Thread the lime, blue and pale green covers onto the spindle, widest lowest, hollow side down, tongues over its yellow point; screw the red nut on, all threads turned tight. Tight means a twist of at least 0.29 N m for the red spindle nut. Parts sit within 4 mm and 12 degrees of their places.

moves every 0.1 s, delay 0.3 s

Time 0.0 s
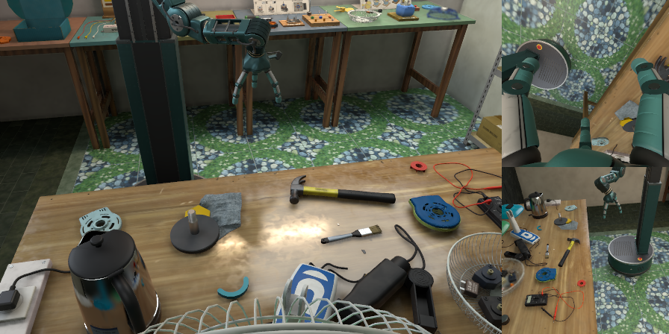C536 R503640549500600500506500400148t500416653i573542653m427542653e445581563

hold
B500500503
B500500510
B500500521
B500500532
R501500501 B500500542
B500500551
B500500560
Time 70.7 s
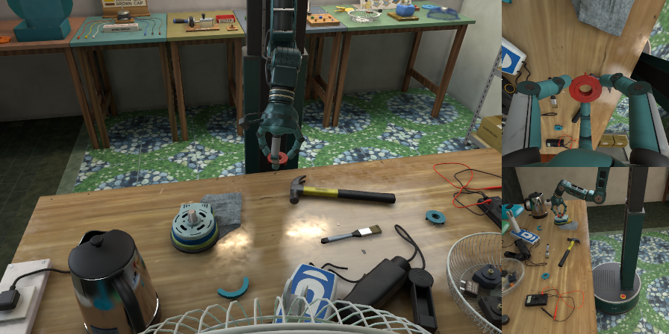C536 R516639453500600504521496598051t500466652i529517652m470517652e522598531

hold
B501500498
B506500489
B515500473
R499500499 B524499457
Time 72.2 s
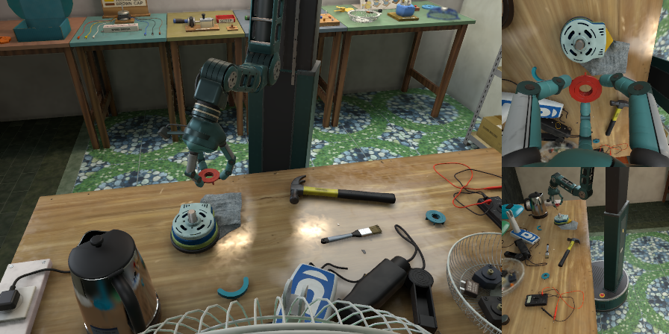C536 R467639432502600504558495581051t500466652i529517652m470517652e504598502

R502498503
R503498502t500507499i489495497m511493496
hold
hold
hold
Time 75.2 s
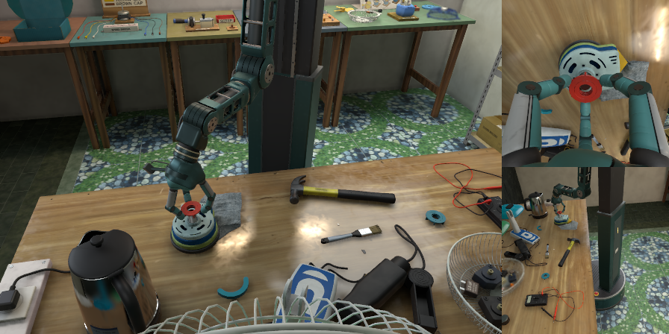C536 R459666432502600504564495577051t500466653i530517652m471517652e501599500

R500504500501518501500
R501502500501534501500
R501501500501546502500t500508497m510494497
R500501500501552502500
R500501500502556502500
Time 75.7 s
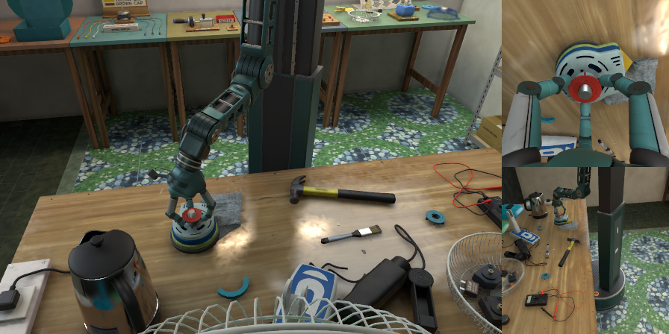C536 R459671432502600504580496560051t500466653i529517652m471517652e501599498

R500501500502557502500
R500501500502557503500
R500501500502557503500
R500501500501557502500
R500501500501557502500
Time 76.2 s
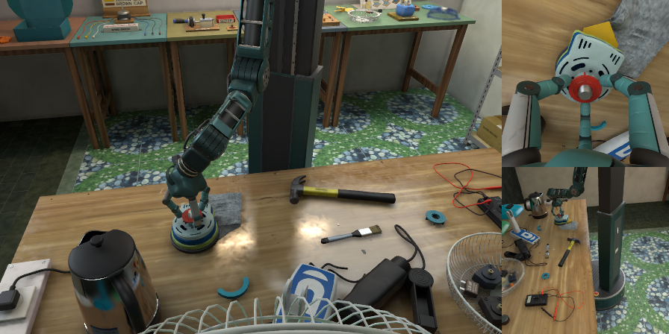C536 R459671432502600504595499469051t500466652i529517652m471517652e497595484

R500501500502557502500i491494497m509493497
R500501500502556502500i491494497m509493497
R500501500501556501500i491494497m509493497
R500501500501557502500i491494497m509493497
R500501500501557502500i491494497m509493497
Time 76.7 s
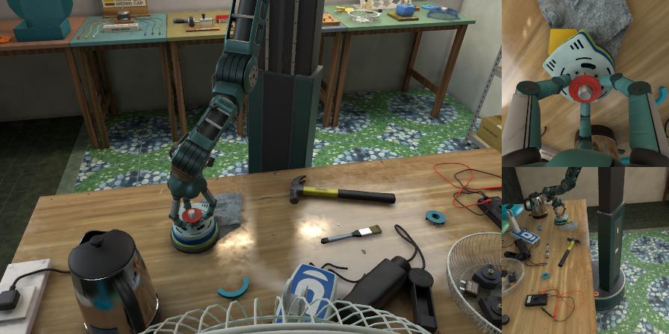C536 R459671432501600504525504403051t500466652i529517652m471517652e487587467

R500501500501556502500i491494497m510493497
R500501500501556502500i491494497m510493497
R500501500500557502500i491494497m510492497
R500501500500557502500i491494497m509492497
R500501501500557502500i491494497m510492497
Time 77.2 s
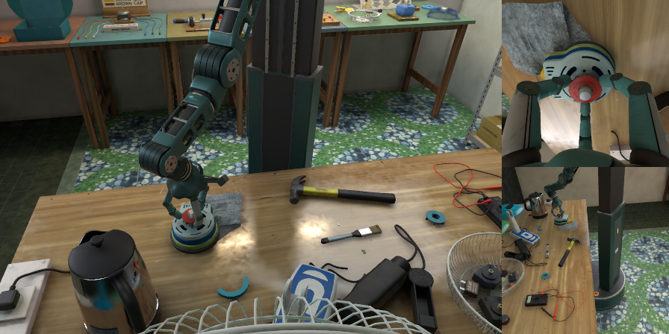C536 R459671432502600505432505427051t500466652i529517652m471517652e477582464

R500501500500557502500i491493497m509492497
R500502500501557503500i490493497m509492497
R500501500501557503500i490493497m509493497
R500501500500557503500i490493497m509492497
R500501500500557503500i490493497m509492497
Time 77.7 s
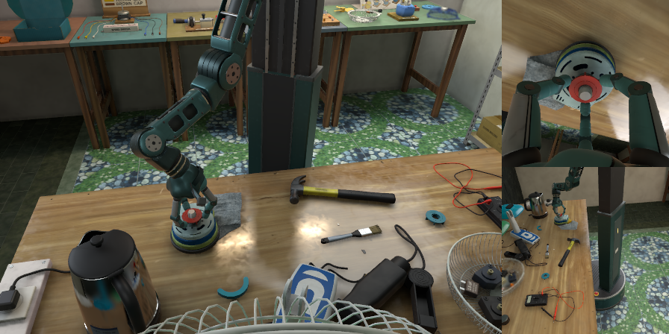C536 R459671432502600505402501519051t500466652i529517652m471517652e481590479

R500501501500557503500i490493497m509492497
R500501500500557504500i490493497m509492497
R500501500501557504500i490493497m509493497
R500501500501555504500i490493497m509493497
R500501501501550503500i490493497m509492497
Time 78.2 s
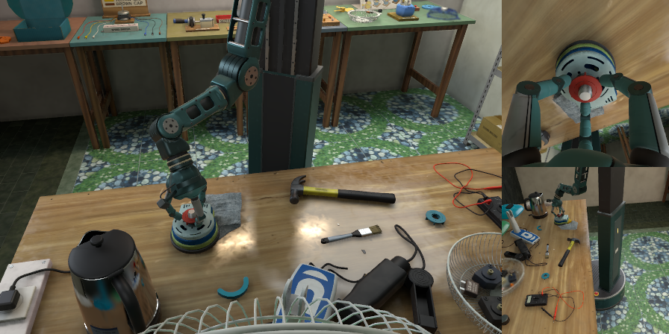C536 R459671432503600505463497593051t500466652i529517652m471517652e493597494

R500501501500544503500i491493497m509492497
R500501500500528503500i491493497m508493497
Ri491493497m508493497
Ri491493497m508492497
Ri491492497m508492497
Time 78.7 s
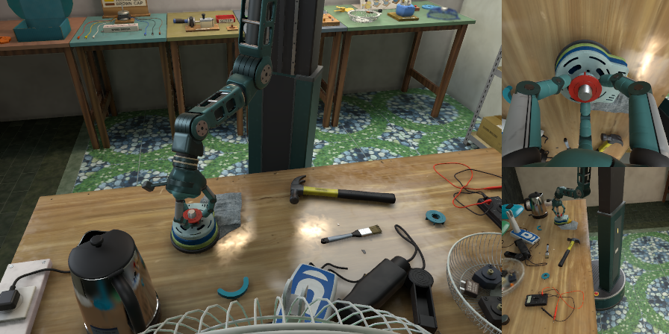C536 R459671432503600504540495591051t500466652i529517652m471517652e500599499

R500500500500500500500i491492497m508492497 B500500500
Ri491492497m508492497
Ri491492497m508492497
Ri491492497m508492497
Rt500507498i492493497m507493497
R500501500500499501500t500503499i497497499m503497499
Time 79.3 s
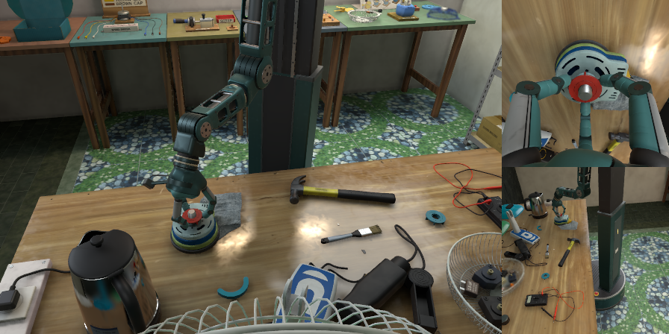C536 R459671432504600504542495590051t500466652i529517652m471517652e500599499

R500501500500498502500t500499500i501500500m499500500
R500501500499497502500t500499500
R500501500499496501500t500498500i501501500m498501500
R499500500500484500500t500498500i502501500m498501500
R499499500500468499500t500498500i502501500m497502500
R498499499499456499500m498501500
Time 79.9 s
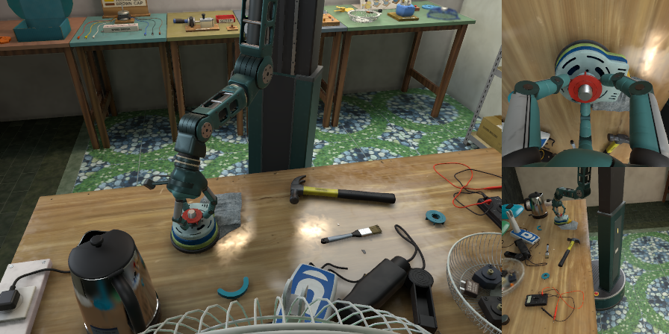C536 R459672432502600504539496592055t500463652i531518652m470517652e500599500

R499499499498449498500t500499500i501501500m498501500
R499500499498445497500m498501500
R499499499498443497500t500499500i501501500
R499499499499442498500
R499500500499443498500
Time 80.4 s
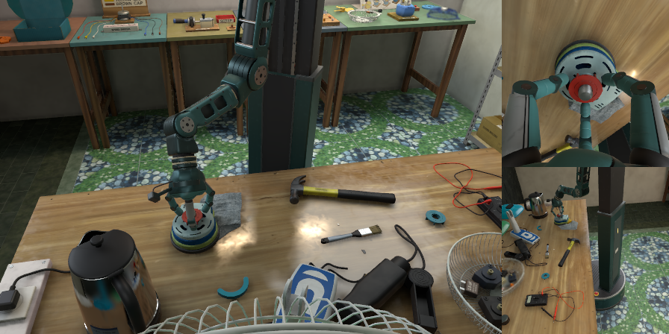C536 R459672432502600504466497594060t500461652i533519652m467519652e494597494

R499500500499443497500
R500500500499443497500
R500499499499443498500
R500499499499443498500
R500499499499443498500
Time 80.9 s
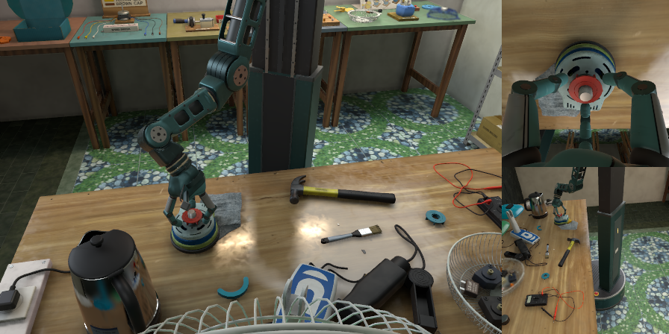C536 R459672432502600504402501520062t500460652i534520652m466520652e481591480

R501500500500443497500
R501500500500443498500
R501499499499443498500
R501500500499443498500
R500500500499444498500
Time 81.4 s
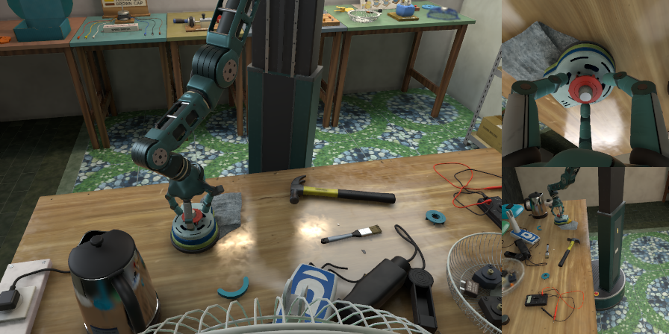C536 R459672432502600504431504428062t500460652i534520652m466520652e477582465

R500500500499444498500
R500500500499444498500
R501500501499443498500
R501500501499443498500
R501500501499443498500
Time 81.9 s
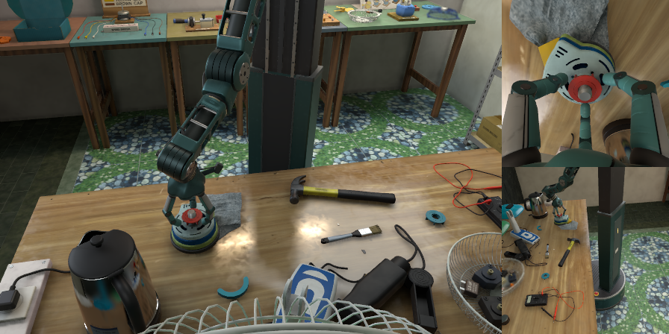C536 R459671432502600503524503403062t500460652i534520652m466520652e487587467

R500500501499443498500
R500500501499443498500
R500500501499443498500
R500500500499452499500
R500500500499473500500
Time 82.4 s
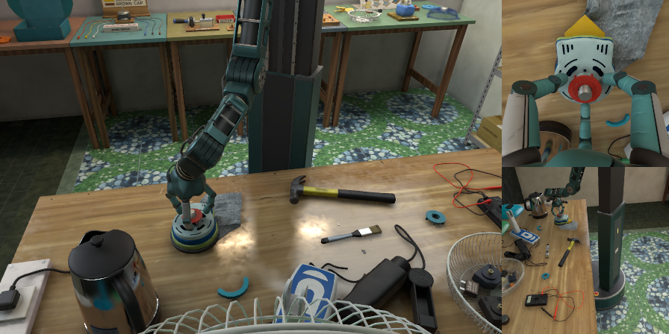C536 R459671432503600504595499469062t500460652i534520652m466520652e497595483

R500500500499491500500
hold
hold
Rt500504500i497498500m503498500
R500500500500501500500t500509500i492495500m508495500
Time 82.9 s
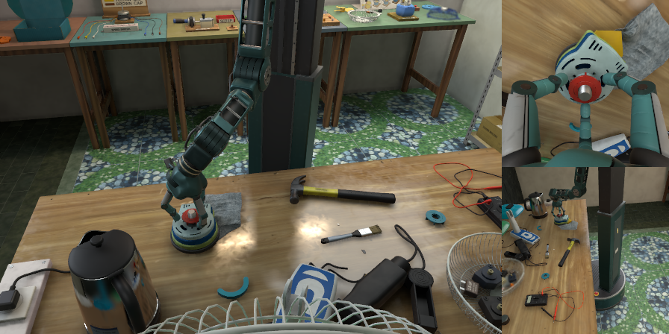C536 R459671432502600504599498514062t500460652i534520652m466520652e499597492

R500500500500502500500t500501500i498499500m502499500
R500500500500502500500t500504499i495497499m505497499
R500500500500502500500t500507498i491495497m509495497
R500500500500505500500t500508498i490494497m510494497
R501500500501523501500
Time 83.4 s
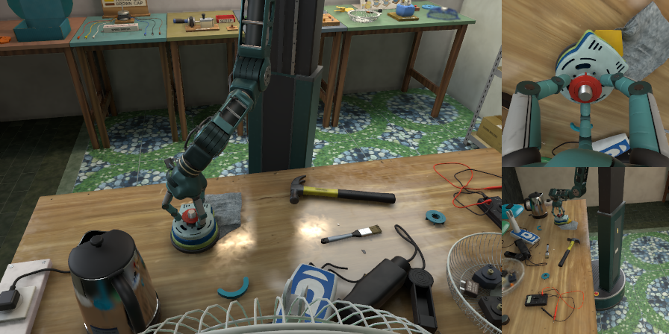C536 R459671432502600504599498512054t500464652i530518652m469518652e499597491

R501500500501544501500
R500500500501555502500
R500500500501557502500
R500500500502557502500
R500500500502557502500
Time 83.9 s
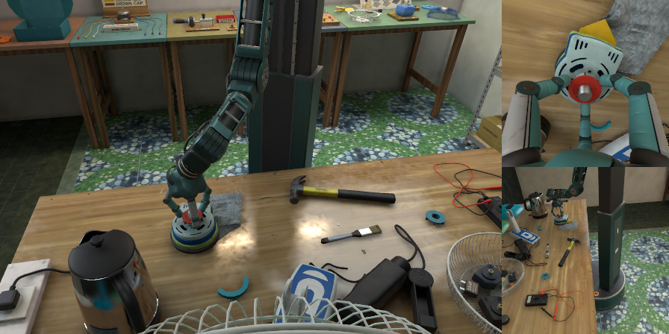C536 R459672432502600503592499461051t500465652i529517652m470517652e496595482

R500500500502557502500
R500500500501557502500
R500500500501557502500
R500500500501556502500
R500499500501556502500
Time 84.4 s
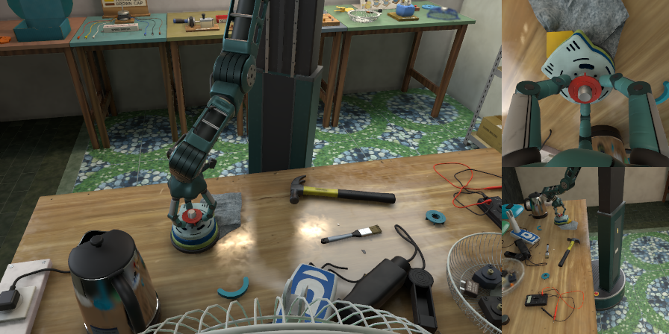C536 R459672432502600504516503401051t500465652i529517652m470517652e486586466

R500500500501557502500
R500500500501557502500
R500500500501557502500
R500500501501557502500
R500500501500557502500
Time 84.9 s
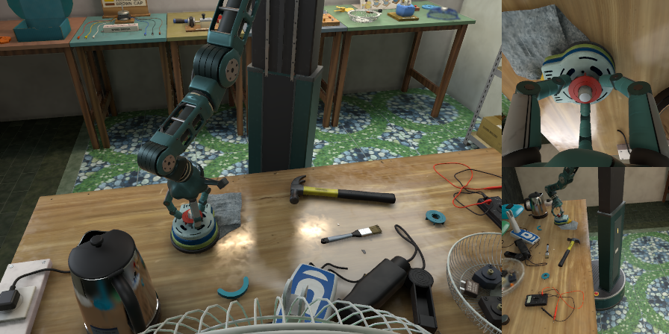C536 R459672432501600504425504433051t500466652i529517652m470517652e477582465

R500500501500557502500
R500500501501556502500
R500500500501556502500
R501500500501557502500
R501500501501557503500
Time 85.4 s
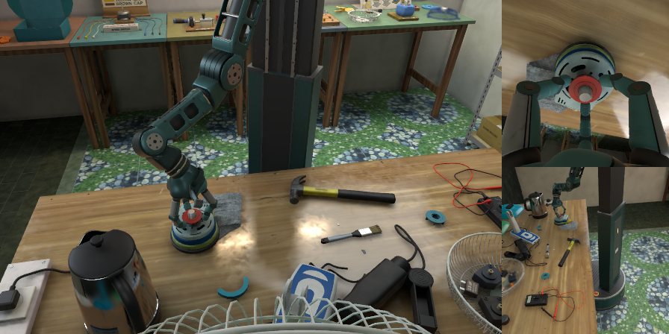C536 R459672432502600504404501527051t500466652i529517652m470517652e482591481

R501500501501557503500
R501501500501557503500
R501501500501556503500
R501500500501551503500
R501500501501546503500
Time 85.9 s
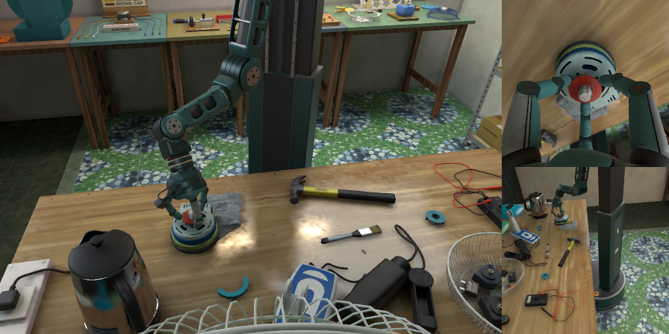C536 R459672432503600505472496596051t500466652i529517652m471517652e494597495

R500500500501536503500
R500500500500520502500
hold
R500500500
hold
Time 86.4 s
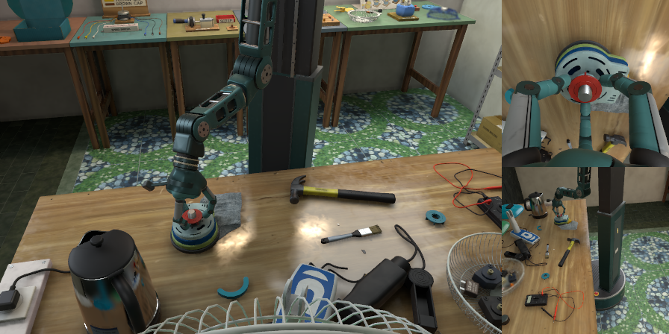C536 R459672432503600504541495591051t500466652i529517652m471517652e500599500

Rt500504499i495497499m505497499
R500500500500499501500t500501500i499500500m501500500
R500500500500498501500t500499500i501500500m499500500
R500500500500498500500t500498500i501501500m499501500
R500500500501491499500t500498500i502501500m498501500
R500501500500475499500t500497500i502501500m498501500
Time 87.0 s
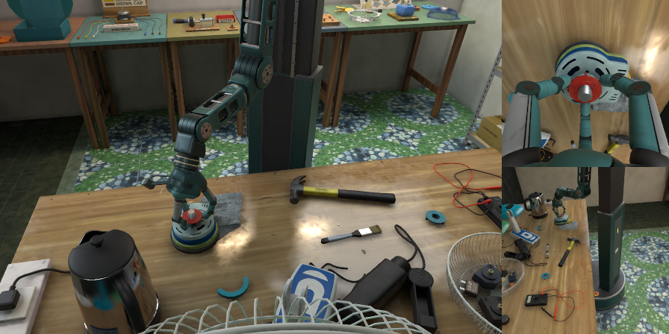C536 R459672432502600503541496591053t500465652i530517652m470517652e500599500

R500500500499460498500
R500500500499451498500i502501500m498501500
R499499500499446498500m498501500
R499499499498443498500
R499499499498443497500
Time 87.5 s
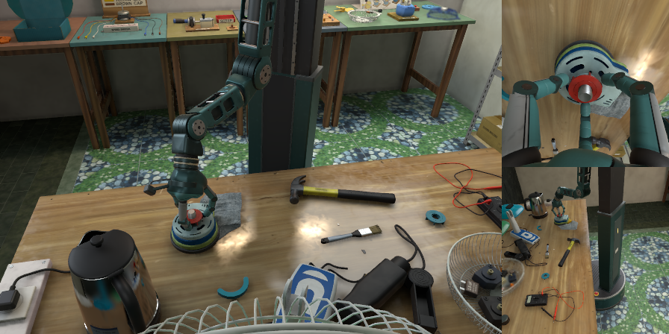C536 R459672432502600504502496600059t500461652i533519652m468519652e497598497

R499500499499443497500
R499500499499444498500t500499500
R500500499499443498500
R500500500499443497500
R500499500500444497500
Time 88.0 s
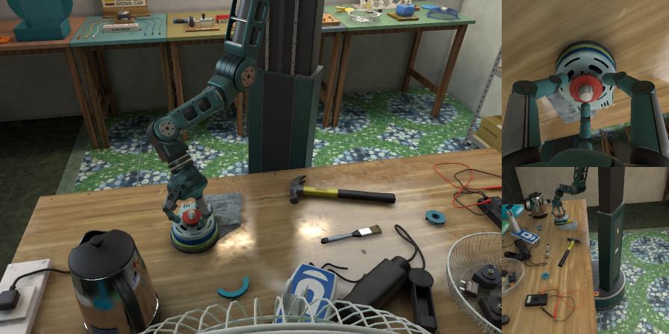C536 R459672432502600504417499555062t500461652i534520652m466520652e484593484

R500499500500444498500
R500499499499444498500
R501500499499443497500
R501500499499444497500
R501499500499443498500
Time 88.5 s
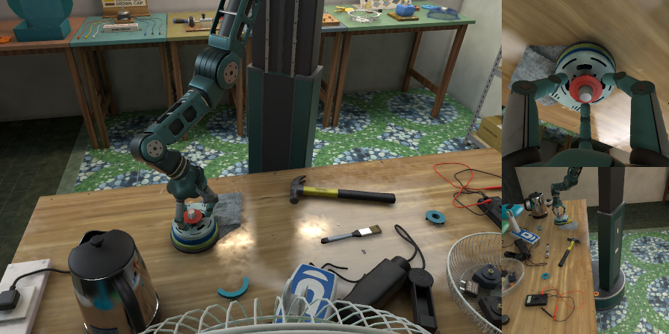C536 R459672432502600504409503459062t500460652i534520652m466520652e477584468

R500499500499444498500
R501500501499443498500
R500500500499444498500
R501500501499444498500
R500500500499443498500
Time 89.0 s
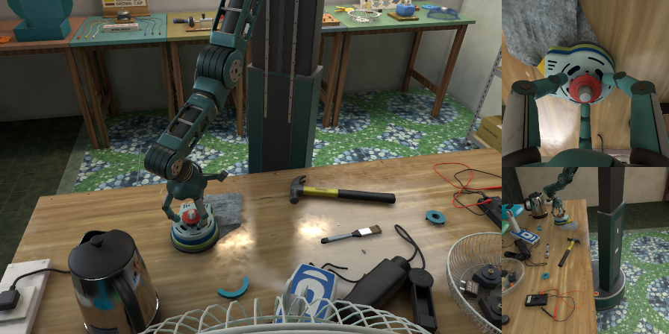C536 R459672432502600504485504401062t500460652i534520652m466520652e483584464

R500500501499443499500
R500500500499444499500
R501500501499444498500
R501500501499444497500
R500500501499446498500
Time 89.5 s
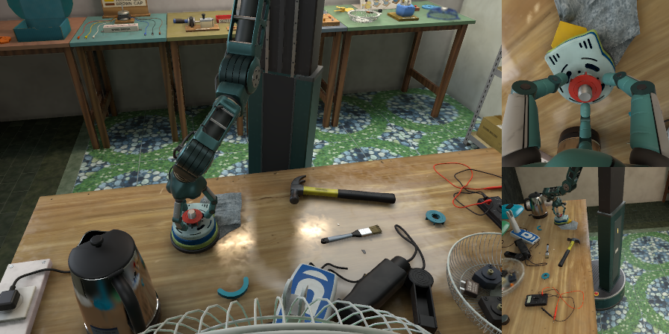C536 R459672432502600504576501435062t500460652i534520652m466520652e494593478

R499500500498464499500
R500500501499485500500
hold
R500500500500500500500
R500500499
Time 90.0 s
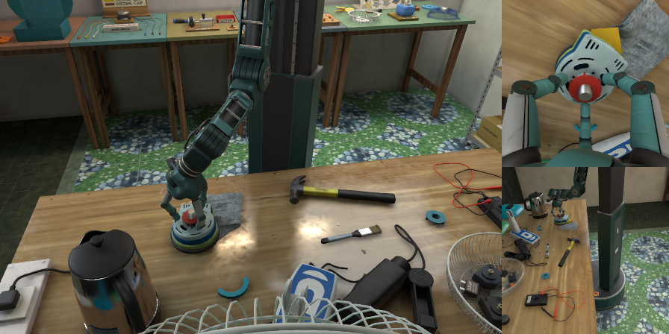C536 R459672432502600504599498511062t500460652i534520652m466520652e499597491

Rt500502500i498499500m502499500
Rt500507500i493496500m507496500
R500500500500501500500t500509500
R500500500500502500500t500503499i495497499m505497499
R500500500500502500500t500505498i492495497m508495497
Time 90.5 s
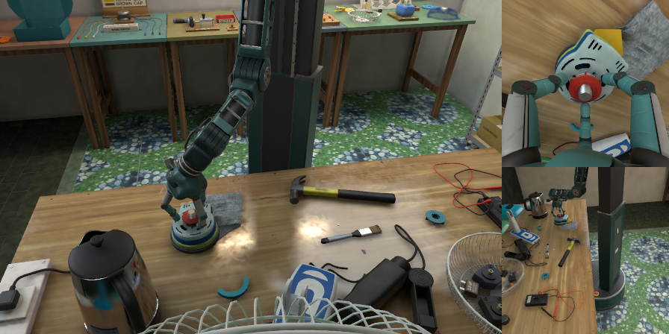C536 R459672432502600504599498511060t500461652i533519652m467519652e499597491

R500500500500502500500t500508497i489493496m511494496
R500500500500504500500
R500500500501521501500
R500500500501541502500
R500500500501554502500
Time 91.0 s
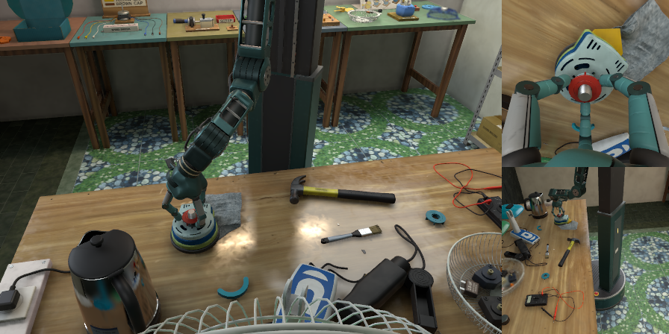C536 R459672432502600504600498508051t500465652i529517652m471517652e499597490

R500500500501557502500
R500500500502557502500
R500500500502556502500
R500500500501556502500
R500500500501557502500
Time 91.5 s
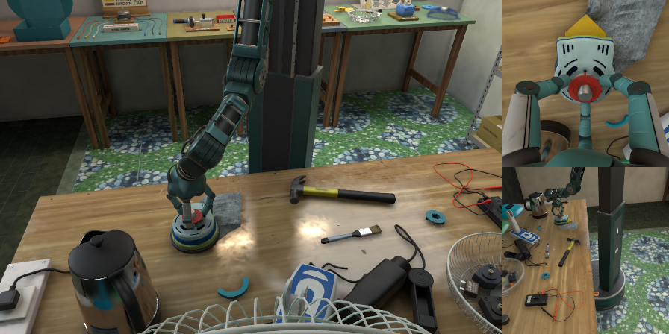C536 R459672432502600503576501435051t500465652i529517652m471517652e493592475

R500500500502556502500
R500500500502556502500
R500500501501556502500
R500500501501557502500
R500500501501557502500
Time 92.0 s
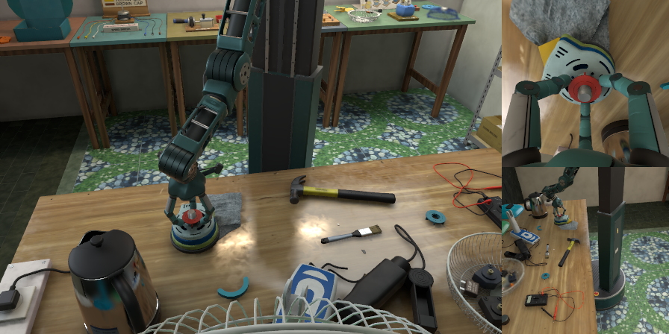C536 R459672432502600504487504401051t500465652i529517652m471517652e481582462

R500500501501556502500
R500500501500556502500
R500500500500556502500
R501500500501557502500
R501500500501557502500
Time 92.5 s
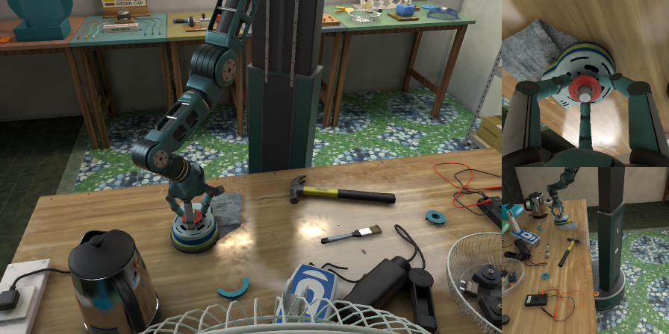C536 R459672432502600505410504458051t500466652i529517652m471517652e477585470

R501500500500557503500
R501500500500556503500
R501500500501556503500
R501501500501557503500
R501501500501557503500
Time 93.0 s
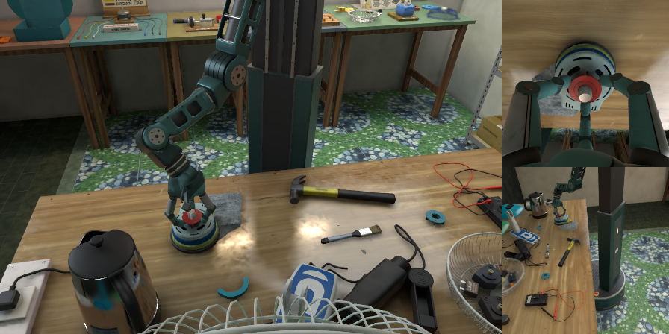C536 R459672432502600504416499554051t500466652i529517652m471517652e486594487

R501500500500556503500
R501500500500552503500
R501500500501547503500
R500500500501537503500
R500500500500521502500
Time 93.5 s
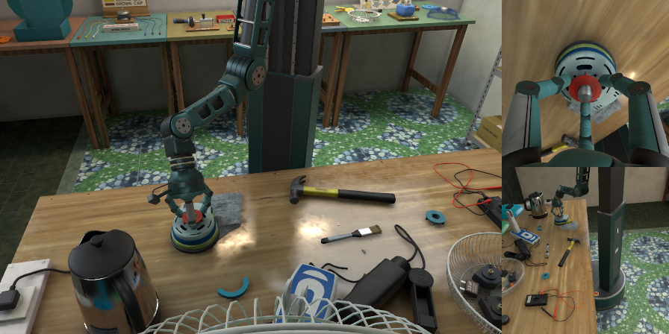C536 R459672432503600504499496600051t500466652i529517652m471517652e498598498

R500500499500507502500
hold
hold
Rt500504499i494496498m506496498
R500500500500499500500t500501500i499499500m501499500
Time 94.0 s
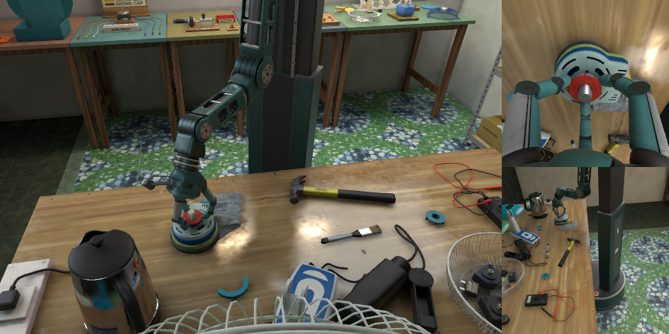C536 R459672432502600504541496591051t500465652i529517652m471517652e500599500

R500500500500498500500t500499500i501500500m499500500
R500500500500495500500t500498500i501501500m499501500
R500500500500481499500t500498500i501501500m498501500
R500500500500466498500t500498500i502501500m498501500
R499499499499454498500t500498500m498501500
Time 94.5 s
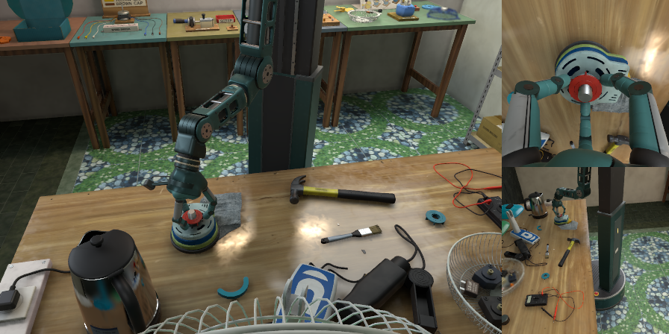C536 R459672432502600504538496592055t500464652i531518652m470517652e500599500

R499499500498447498500t500499500i502501500m497501500
R498498499498443498500t500499500i502501500
R499499499498442498500
R499499499499442498500
R500499500499441497500
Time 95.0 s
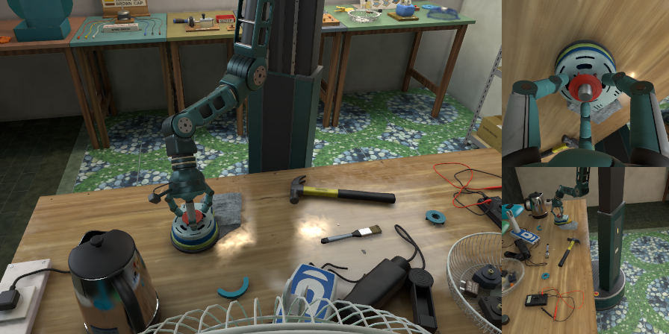C536 R459672432502600504461497592060t500461652i533519652m467519652e493597494

R499498499499441497500
R499498499499442497500
R500499500500442498500
R501499500500441498500
R501498499499442498500
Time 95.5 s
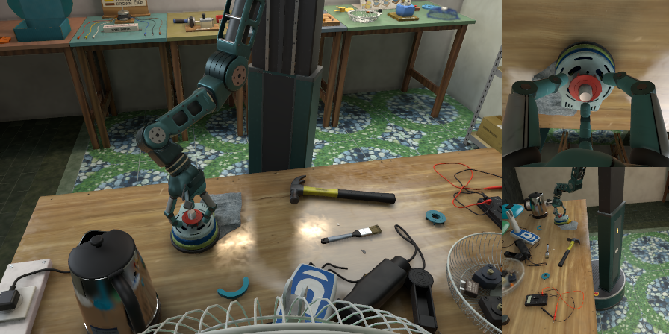C536 R459671432502600503401501514062t500461652i534520652m466520652e480590479

R500498499499442497500
R500499500499442497500
R500499500499442498500
R501499500499441498500
R501498500499441498500
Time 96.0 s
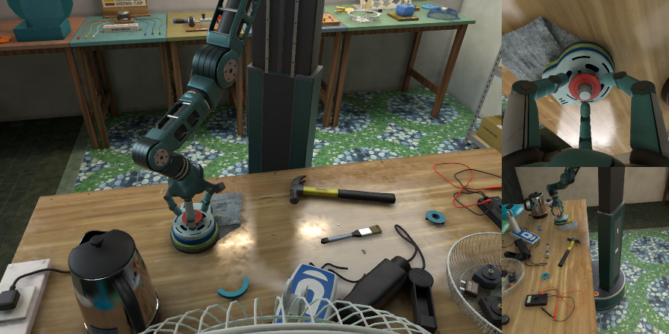C536 R459671432502600504438504422062t500461652i534520652m466520652e478582464

R501498500499442498500
R500499500499442499500
R500499501500452499500
R500499501500474500500
R500500500500492500500
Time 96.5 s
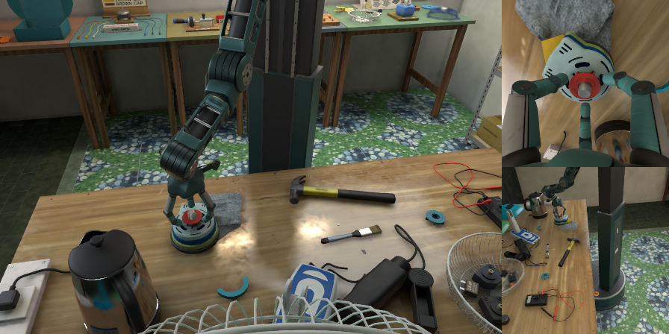C536 R459670431502600503536502407062t500461652i534520652m466520652e489588469

hold
hold
Rt500504500i496497500m504498500
Rt500510500i491495500m509495500
Rt500511500i490494500m510494500
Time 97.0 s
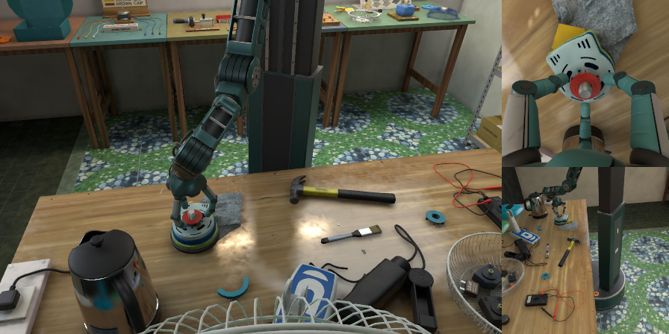C536 R459670432502600504557503418062t500461652i534520652m466520652e491590472

Rt500511500i490494500m510494500
Rt500503499i494496498m505497498
Rt500506498i490494496m509495496
Rt500506498i489494496m510494496
Rt500507498i488493496m511494496
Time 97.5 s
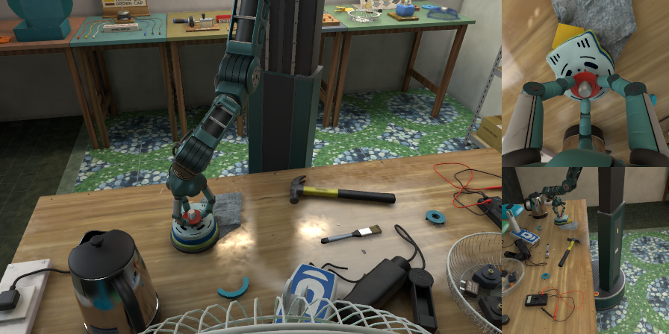C536 R459670432502600504557502418040t500473652i525515653m475514652e491590472

Rt500508497i487493495m512493495
Rt500509497i486492495m513492495
Rt500510497i485491494m514492495
R500503500500509500500t500511496i484491493m515491494
R500506500500527501500t500512496i483490493m516491493
R500509500501542502500t500513495i482489492m517490492
R500511500501548502500i481489491m519489491
R500512501501549501500t500514494i480488491
R500512501501535501500t500515494i479488490m521488490
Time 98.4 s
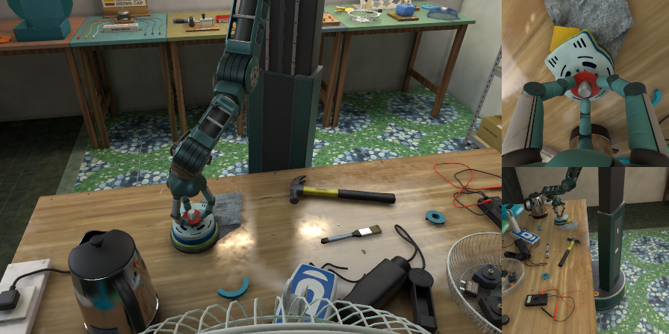C536 R459670432502600503536503407039t500473652i525515653m475514652e487587467

R500512501501516500500t500516494i477487490
Rt500517493i476486489m523487489
hold
R500511501501501500500t500519492i474485487m525486488
R500512501501516500500m526485487
